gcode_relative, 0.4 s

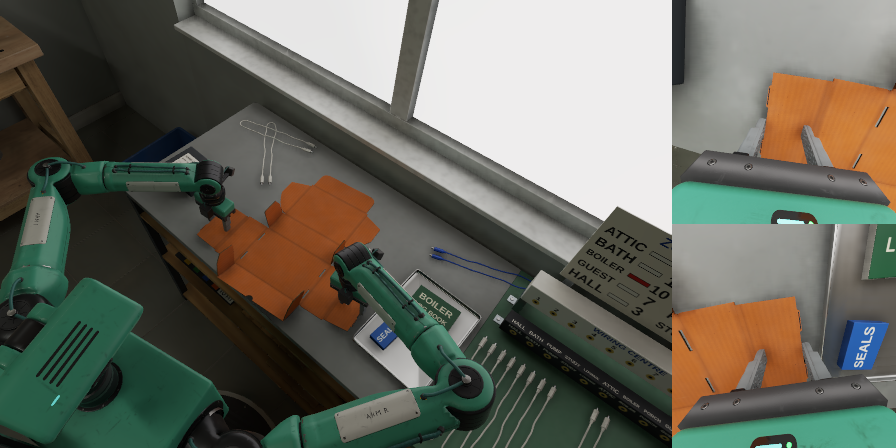R 541 -242 823, -1 -8 -100, -10 -99 8, 53. L 586 237 823, 1 7 -100, -8 -99 -7, 53. Base. Camera 46 -413 1888, 54 26 -80, 47 -88 4

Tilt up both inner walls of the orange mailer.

T1 G91 G1 X0.7 Y8.8 Z24.9 A5.6 B-0.5 C-0.3 S50.1
T2 G91 G1 X-1.4 Y-9.0 Z25.6 A-5.7 B0.2 C-0.2 S50.0
